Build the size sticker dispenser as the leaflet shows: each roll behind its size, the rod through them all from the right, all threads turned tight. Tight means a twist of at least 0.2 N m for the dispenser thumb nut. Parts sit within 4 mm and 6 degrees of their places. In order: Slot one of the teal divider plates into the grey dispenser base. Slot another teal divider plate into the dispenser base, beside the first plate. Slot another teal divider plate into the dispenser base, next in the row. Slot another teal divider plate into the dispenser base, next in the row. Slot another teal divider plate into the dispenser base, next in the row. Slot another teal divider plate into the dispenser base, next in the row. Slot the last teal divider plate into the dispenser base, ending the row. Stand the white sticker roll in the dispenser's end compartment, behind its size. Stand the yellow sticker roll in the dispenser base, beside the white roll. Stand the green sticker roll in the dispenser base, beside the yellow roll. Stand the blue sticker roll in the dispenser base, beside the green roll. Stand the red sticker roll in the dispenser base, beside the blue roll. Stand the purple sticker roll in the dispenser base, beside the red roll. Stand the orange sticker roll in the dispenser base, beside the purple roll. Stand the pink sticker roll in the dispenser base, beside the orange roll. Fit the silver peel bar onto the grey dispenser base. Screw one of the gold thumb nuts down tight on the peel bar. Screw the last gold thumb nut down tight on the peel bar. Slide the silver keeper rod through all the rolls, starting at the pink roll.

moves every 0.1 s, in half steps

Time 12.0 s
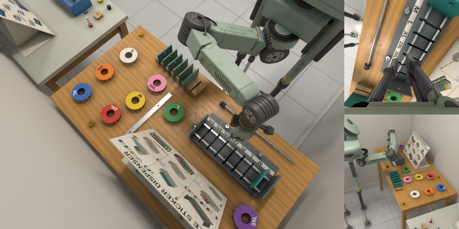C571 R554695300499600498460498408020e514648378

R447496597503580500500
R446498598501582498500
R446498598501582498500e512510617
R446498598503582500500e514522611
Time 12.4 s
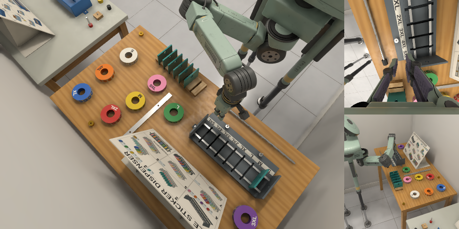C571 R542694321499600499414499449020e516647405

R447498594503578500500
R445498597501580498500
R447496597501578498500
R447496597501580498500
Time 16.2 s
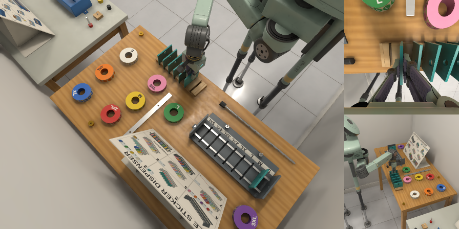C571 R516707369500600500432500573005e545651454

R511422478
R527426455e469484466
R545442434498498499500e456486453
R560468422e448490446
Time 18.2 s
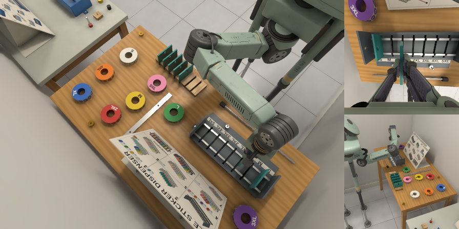C571 R564690277503600493429507570005e520647357

R522556437
R514552465496500499500
R503540487
R498522499
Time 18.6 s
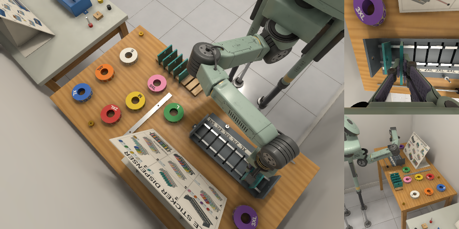C571 R568700266504600492428508569005e521652349

hold
hold
hold
R499502502
R502504504497500500500
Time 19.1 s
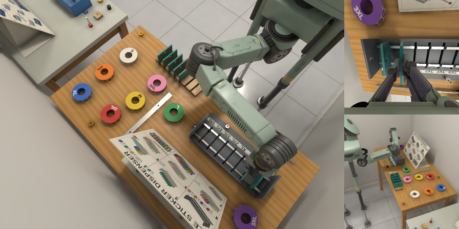C571 R568702266504600491428509569005e521652349

R503506503
R502508501
R500510500
R499510502
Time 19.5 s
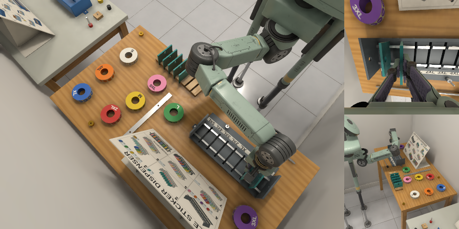C571 R569704266504599490428510569005e520653350

R499510502
R499512502
R502510501
R502508501503500503500
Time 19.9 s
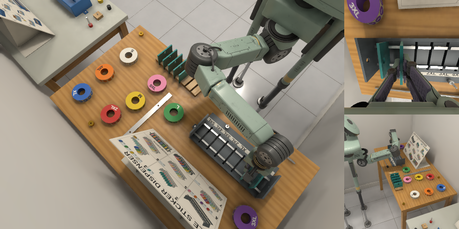C571 R569706267504599490428510569005e520654350

R503506500505500504500
R503504500505500504500
R503506500506500502500
R503510497509500502500
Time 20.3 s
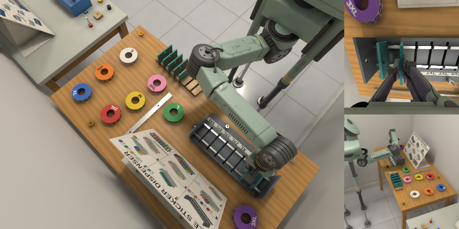C571 R569707266501600492428506569005e521653348

R501514496510500501500
R500500500500500500500
hold
hold
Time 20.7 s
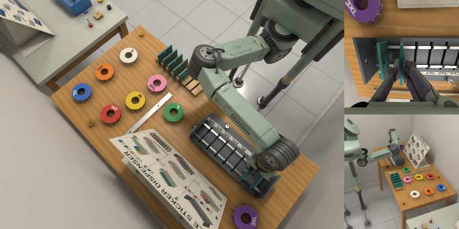C571 R569707266500600493428504569005e522652347

hold
hold
hold
hold
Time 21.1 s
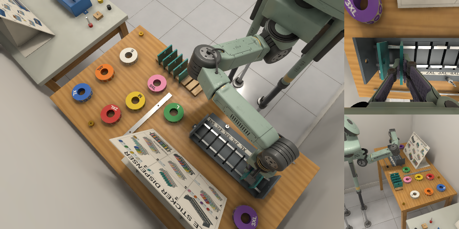C571 R569707266500600493428505569005e522652347

R499498502498500496500
R496496502495500493500
R496496502495500493500
R497498503
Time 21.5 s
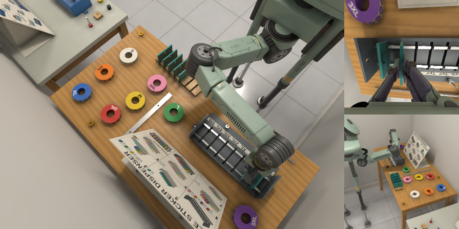C571 R569706267504599491428509569005e520654350

R499502502
R502506501502500501500
R503508500503500503500
R503504500505500504500
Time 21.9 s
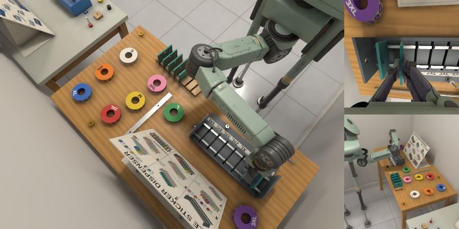C571 R569707267503600492428508569005e520654349

R504504498507500504500
R503506497507500504500
R501508496507500501500
R501510496507500501500
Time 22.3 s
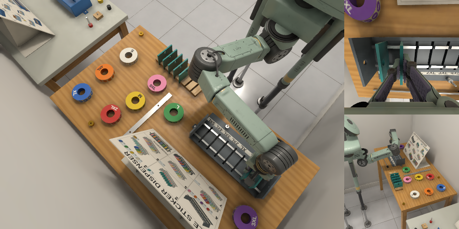C571 R569709266501600498428502570005e522653345

R501510496
R501508498
R500504500
R500504500
hold
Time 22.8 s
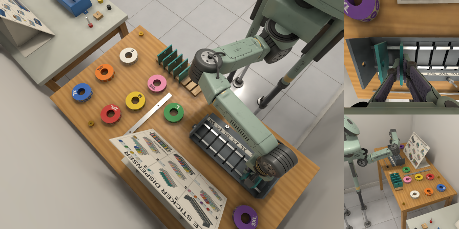C571 R569710266501600499428501569005e523654344

hold
R500500500
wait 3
R500500500500500500514
hold
hold
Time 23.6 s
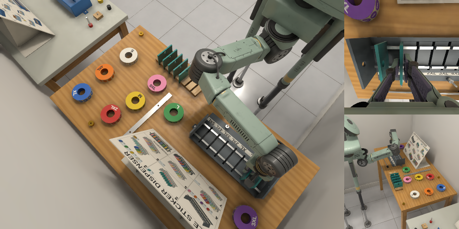C571 R570710266501600499428501569011e523654344

hold
hold
hold
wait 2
R500488500
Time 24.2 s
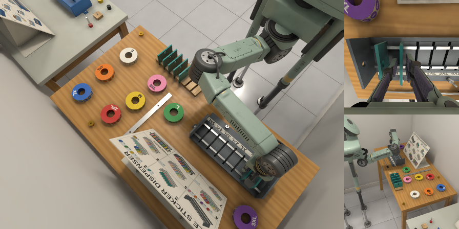C571 R569710266501600499428501569020e523654344

R500472500
R497442503
R495418509
R486408522
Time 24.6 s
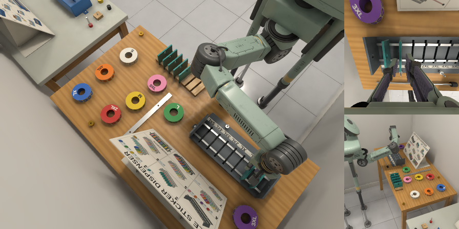C571 R569698266501600498428502569020e524648346

R475412539
R459426555
R446444567
R437470572
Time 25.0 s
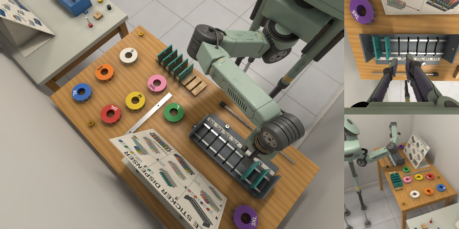C571 R559680280501600498428502570020e522641358

R430490574503502500500e469512581
R424498578e469522584
R424502578
R427502580502502501500
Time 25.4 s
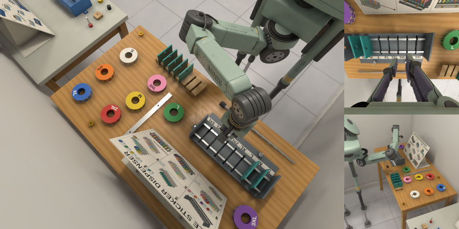C571 R543680297501600498429502570020e515645377

R432502581
R435502587
R440502590
R447500594e515500604
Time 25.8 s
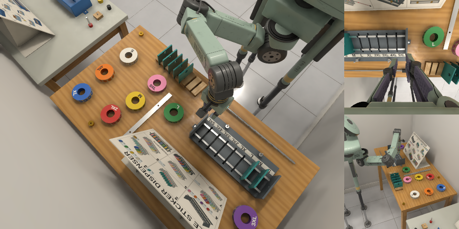C571 R529680316500600498429501571020e514650398

R456500596503502500500e523496603
R462500601e533494604
R465502601e542494603
R471500603e544502600
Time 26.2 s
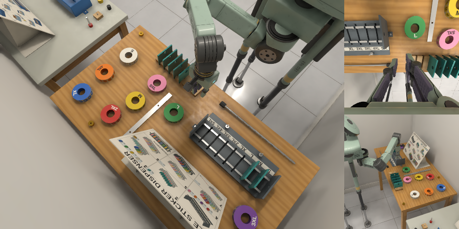C571 R520680338500600499430501571020e521648422

R476500603e555498596
R476502603e558502590
R478504601503502500500e563502584
R474522596e562508576
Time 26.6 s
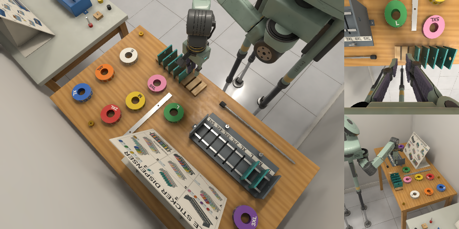C571 R515681361500600499431501572020e534649442

R472544583e561510567
R473562566e552512554
R476570548500502500500e532526537
R485560527
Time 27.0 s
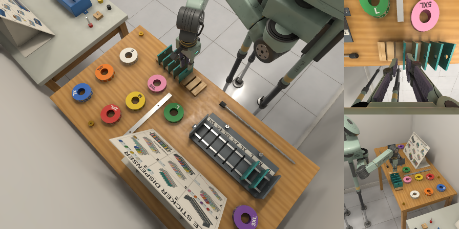C571 R510695374501600499431501573020e544654455

R496536507
R500518500502500501500
hold
R500500500
hold
R500502500
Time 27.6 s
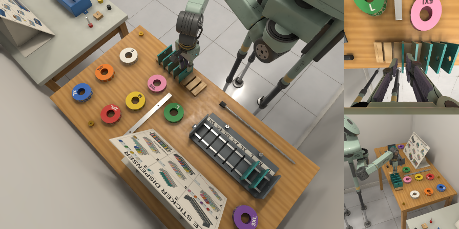C571 R510698374500600500431500572020e545656456

R502510504
R502520507
R502536504
R502548501
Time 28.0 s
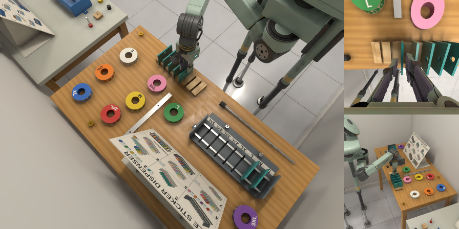C571 R510703375500600500431500572020e545659457

R500544500
R500528500
R500514500
hold
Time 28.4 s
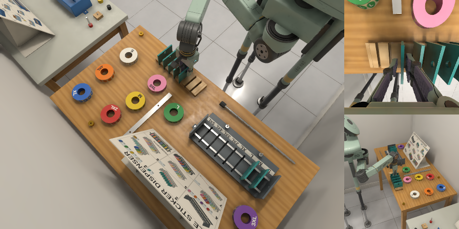C571 R510710375500600500431500573020e545662458

hold
R500500500500500500480
hold
hold
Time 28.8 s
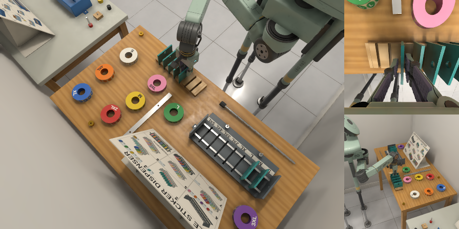C571 R510710375500600500431500573016e545662458

hold
hold
hold
hold
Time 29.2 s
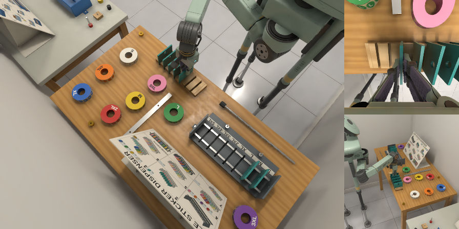C571 R510710375500600500431500573006e545662458

hold
hold
hold
R500484500
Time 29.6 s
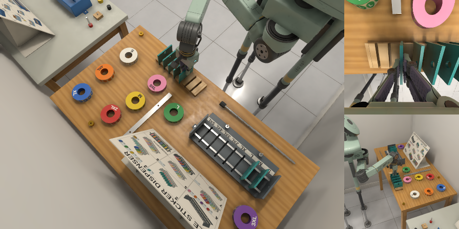C571 R510710375500600500431500573005e545662458

R501468498
R508452494
R517444483
R533460460
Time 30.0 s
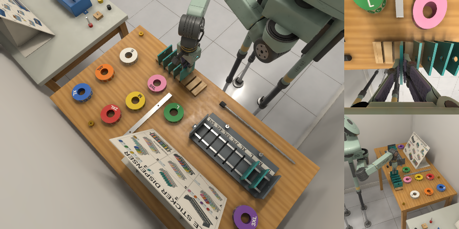C571 R512700374500600500431500573005e545657456

R551480439498500499500
R566494425
R570498420497498497500
R571498419
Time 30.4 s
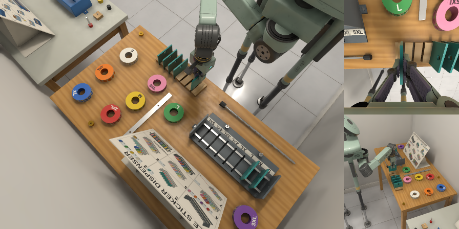C571 R525698358500600499431501572005e539649447

R569498417496498499500e449486436
R568500413494498498500e438500424
R563500409e433506409
R557500407497500497500e437504398
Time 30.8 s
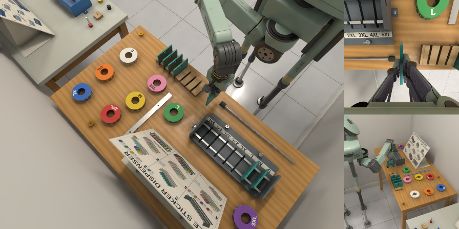C571 R540697339501600497430503571005e526647430

R551500405497498497500e444508390
R547498401496498499500e450508382
R541498399e458514376
R535498396496500499500e470516378
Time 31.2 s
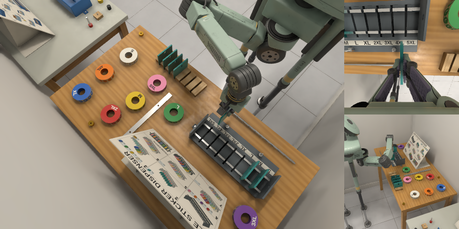C571 R551697318502600496429504570005e515648403

R531500395494498498500e486506386
R526500394
R523498392e507492396
R520498392496500499500e505522389
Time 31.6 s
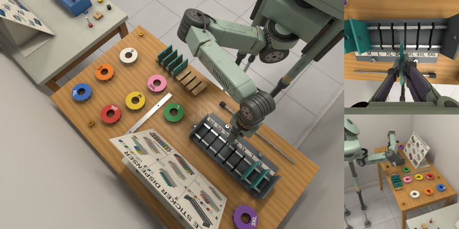C571 R557697294503600494429507570005e514648378

R519502396496498499500e508528397
R515508414e513518419
R510514438496500502500
R506522465
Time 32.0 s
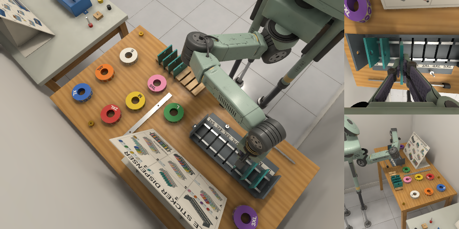C571 R561698276504600493428508569005e517652359

R500528487
R497520497
hold
hold
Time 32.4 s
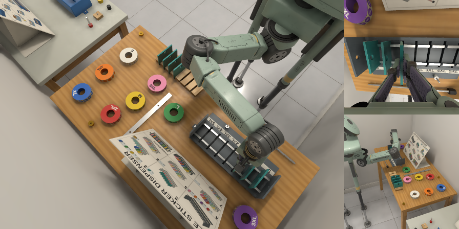C571 R561702274504600491428509569005e516654358

hold
R499500502
R497502503499500502500
R499506502497502503500
R500508500
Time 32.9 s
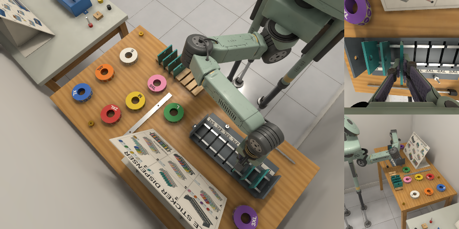C571 R561703274502600490429508569005e516654359

R500510500
R499510502
R499510502
R499510502502500501500
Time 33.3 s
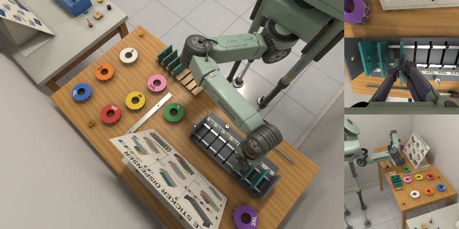C571 R561705274502600490429508569005e516654359

R500510500
R502508501503500503500
R503506500503500503500
R503504500505500504500
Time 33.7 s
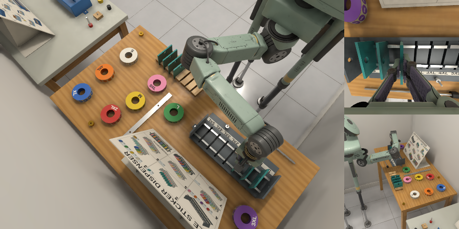C571 R561707274501600492428506570005e516654358

R503504500507500504500
R503506497509500502500
R503508497509500502500
R503510497507500501500
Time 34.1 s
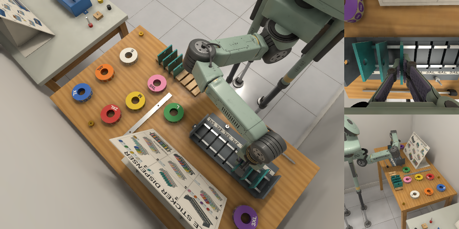C571 R562708274498600498428500570005e518654354

R501510498
R501510498503500500500
R500506500
hold
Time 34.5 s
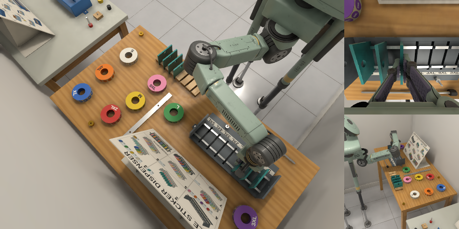C571 R562710273498600500428499570005e519654352

R500502500
hold
hold
R500502500500500500514
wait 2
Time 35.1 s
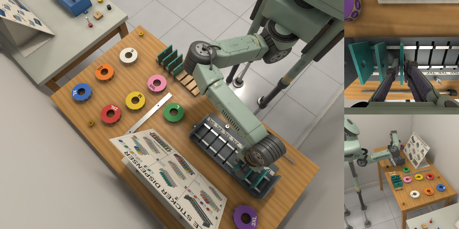C571 R562710273498600500428499570014e519654352

hold
hold
hold
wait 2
R500486500
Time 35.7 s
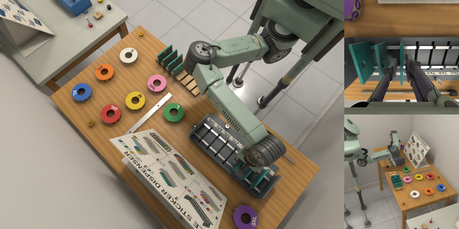C571 R562710273498600500428499570020e519654352

R500468500
R499444504
R493426512
R480428536
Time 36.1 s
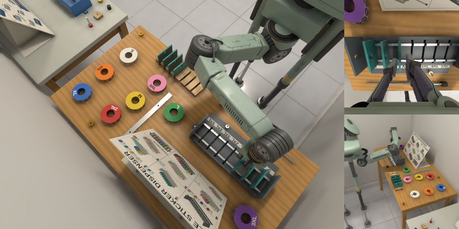C571 R561696275498600499428499570020e520649354

R468440560
R458464577
R452484588e472508592
R450496594501502498500
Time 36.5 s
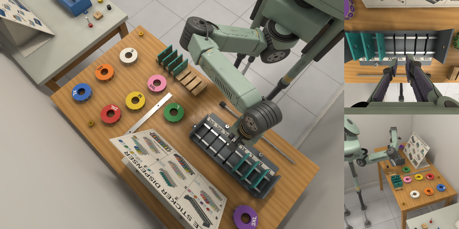C571 R551689293498600499428500570020e516646371

R447500597
R451502592
R450502594
R449502595
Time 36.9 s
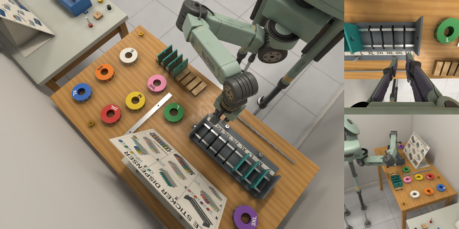C571 R540689314499600499429500570020e513651395

R450502594501502498500e518504609
R449502595e527502611
R449500595e538498607
R450500591e544496600
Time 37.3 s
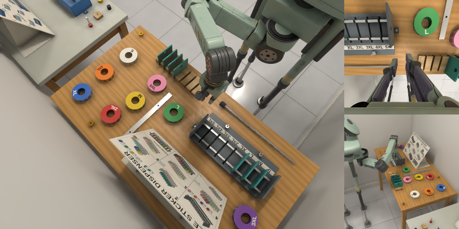C571 R530690332499600499430500571020e518652419

R451500592e545506593
R450500594503502500500e555496590
R450502591e557496582
R450500591e563490574
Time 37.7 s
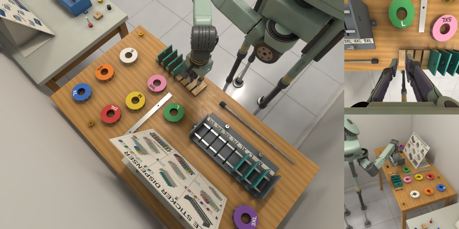C571 R517690355500600499430500571020e530653439

R450500594500502500500e560502566
R451504592e559504560
R450510591e560496550
R458520577e546508541
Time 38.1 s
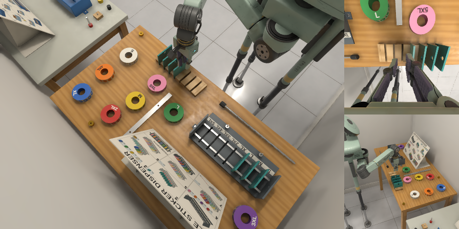C571 R507691375500600499431501572020e543653453

R470528558
R481532531
R493528512
R499516502
